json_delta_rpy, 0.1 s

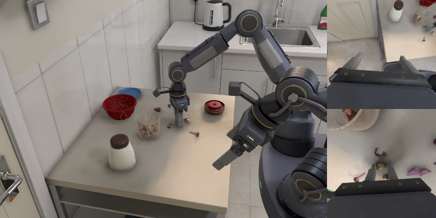R 510 -164 897, -5 9 -100, 44 -89 -10, 30. L 310 283 1150, 53 -12 -84, -21 -98 0, 110. Base. Camera 315 846 1610, 21 -82 -53, -97 -23 -3

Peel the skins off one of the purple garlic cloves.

{"right": {"position": {"x": 1.0, "y": 1.2, "z": 1.1}, "grip": 0.27}}
